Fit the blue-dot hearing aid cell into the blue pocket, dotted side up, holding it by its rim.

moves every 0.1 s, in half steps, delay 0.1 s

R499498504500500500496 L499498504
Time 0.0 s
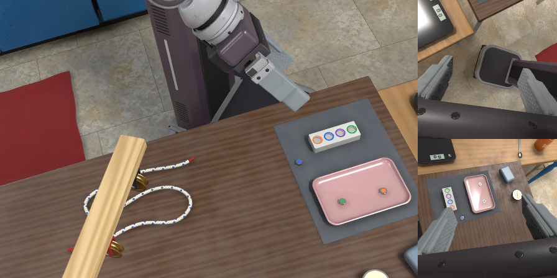C557 R515674380566573481514464408094e479572424 L572674469472590466408485536094e555570521

R501504504502502500500
R503512505502508500489
R505528507506514499500
R508544510510522500488
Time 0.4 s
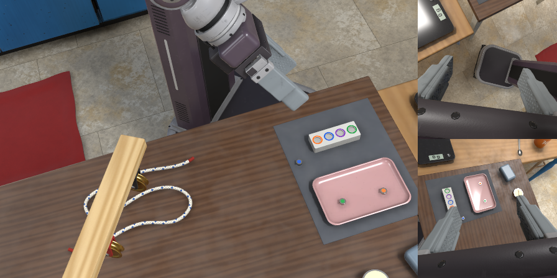C557 R515678381565573479508466406080e480573422 L572673469472590466408485536094e555570521

R510556510512526500500
R510560512514528501489
R508562512514530501500
R508562512514530501489
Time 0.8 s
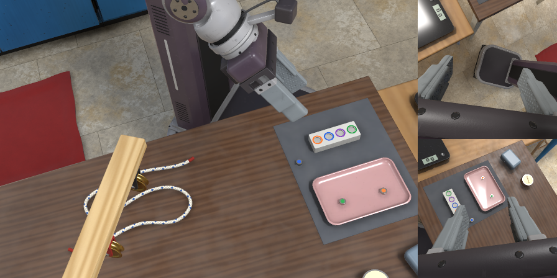C557 R518692382560576474488477404057e483581414 L572674469472590466408485536094e555570521

R508562512514530501500
R506562509514530501488
R506562509514530501500
R506562509512530500500 L500500502
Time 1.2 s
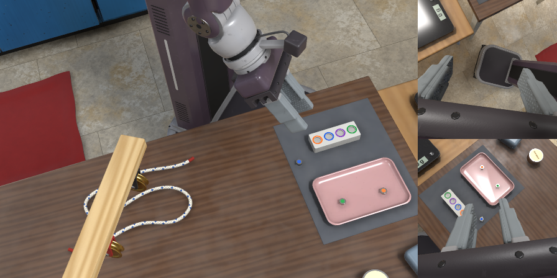C557 R519706384553580471466488407034e488591407 L572674469472590466408485536094e555570521

R506562509512530500500
R505562507514530501500
R503566507512528500500
R503568507510524500500
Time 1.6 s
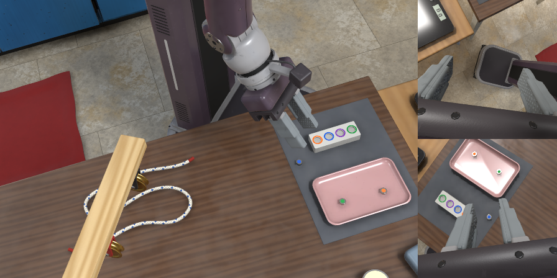C557 R521721385546583468447497416034e494604400 L572674469472590466408485536094e555570521

R503562507506516499500
R501554506502508500500
R499538504
R499522504e504526489
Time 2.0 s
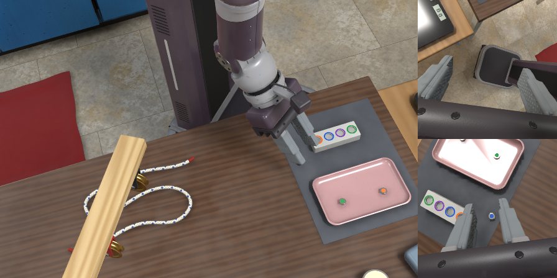C557 R521734385544584468440500420034e497617396 L572674468472590466408485536094e555570521

R500510502e502514490
Re501506496
hold
R499496504
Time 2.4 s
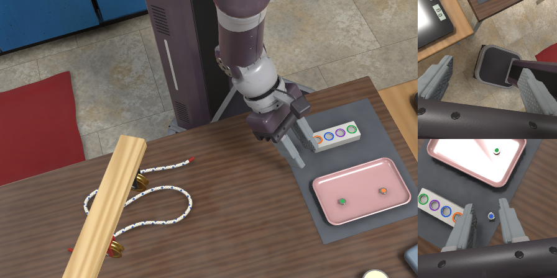C557 R521735385544584467440500420034e497619395 L572674469472590466408485536094e556570521

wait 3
R499496504
hold
R499496504 L499498504
hold
hold
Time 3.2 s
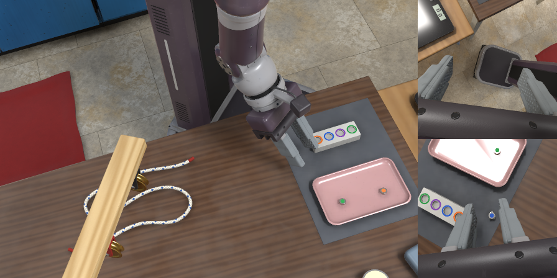C557 R521735386544584467440500420034e497618395 L572674469472590466408485536094e556570521

R498506500500500500488
R498514498
R498518498
R498516500
R500512502
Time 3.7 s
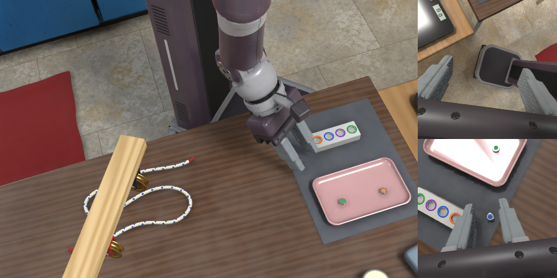C557 R521738385544584468440500420022e497622394 L572674469472590466408485536094e556570521

R500508502
hold
hold
hold
